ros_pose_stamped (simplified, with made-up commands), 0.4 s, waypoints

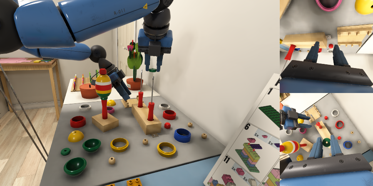R 558 -50 247, 20 49 -85, 92 -39 0, 26. L 511 123 80, 54 -21 -82, 36 93 0, 43. Base. Camera 347 -536 339, 31 89 -34, 95 -31 4
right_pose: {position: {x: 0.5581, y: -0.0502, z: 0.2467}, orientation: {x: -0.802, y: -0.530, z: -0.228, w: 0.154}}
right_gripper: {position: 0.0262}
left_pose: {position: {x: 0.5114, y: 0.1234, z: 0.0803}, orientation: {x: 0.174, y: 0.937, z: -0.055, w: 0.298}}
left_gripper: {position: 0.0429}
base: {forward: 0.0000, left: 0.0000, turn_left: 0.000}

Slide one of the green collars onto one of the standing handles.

right_pose: {position: {x: 0.5611, y: -0.0517, z: 0.2357}, orientation: {x: -0.802, y: -0.530, z: -0.229, w: 0.153}}
right_gripper: {position: 0.0005}
left_pose: {position: {x: 0.5112, y: 0.1230, z: 0.0807}, orientation: {x: 0.174, y: 0.937, z: -0.056, w: 0.298}}
base: {forward: -0.0003, left: -0.0005, turn_left: 0.000}
